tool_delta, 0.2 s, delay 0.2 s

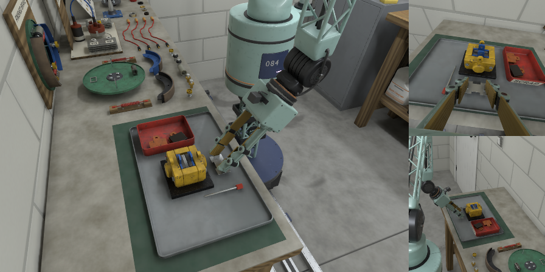R 55 591 555, -60 77 -22, -33 0 94, 55. Base. Camera 637, 0 68 74, 100 -1 0

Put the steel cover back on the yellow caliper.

R575500454499520500491 B500500500
